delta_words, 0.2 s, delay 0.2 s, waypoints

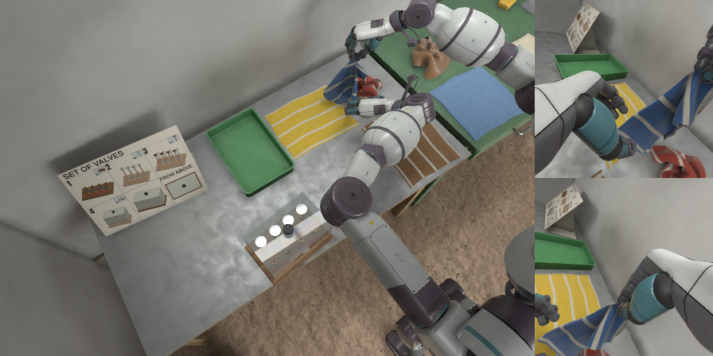R 252 976 923, -23 97 4, -95 -23 20, 0, tips 20 46 154, 26 66 155, 6 62 155. L 281 1109 819, -16 71 69, 97 -1 23, 52, tips 21 -22 153, 30 -95 155, 6 -94 154. Base. Camera 1268, -6 91 42, 100 6 0

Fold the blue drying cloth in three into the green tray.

R right 0 cw 1t505532487i503479490m501489494 L left 8 down 7 away 9 tipaway 0 open 1t499500500m500499500 B500500500
